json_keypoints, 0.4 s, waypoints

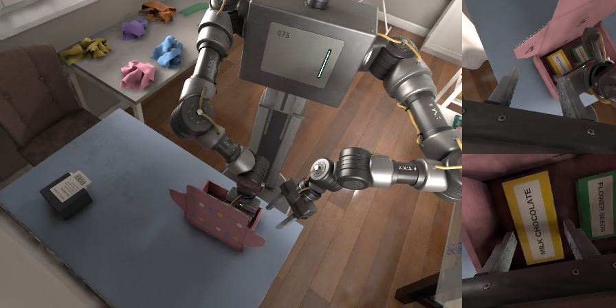R 468 -28 39, 20 -3 -98, -16 -99 0, 70. L 512 84 230, 36 -42 -84, -76 -65 0, 56. Base. Camera 935 3 1016, -60 -12 -79, -32 94 10
{"right": {"points": [444.0, -24.3, 156.5, 475.3, 16.0, 39.0, 461.1, -72.5, 39.0]}, "left": {"points": [469.0, 134.7, 330.6, 482.8, 60.0, 230.3, 540.5, 109.0, 230.3]}, "base": [0.0, 0.0, 0.000]}

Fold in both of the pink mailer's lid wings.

{"right": {"points": [434.6, -47.2, 256.9, 464.3, 0.0, 141.5, 457.5, -89.3, 138.1]}, "left": {"points": [477.7, 136.5, 330.6, 491.5, 61.8, 230.4, 549.2, 110.8, 230.4]}, "base": [0.2, 0.0, 0.000]}
